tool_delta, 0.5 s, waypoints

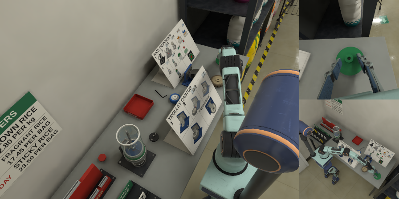R 390 1133 1215, 17 77 62, 96 0 -26, 56. Base. Camera 2046, -11 78 61, 99 13 0

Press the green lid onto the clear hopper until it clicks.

R501500521500500500500 B500500500
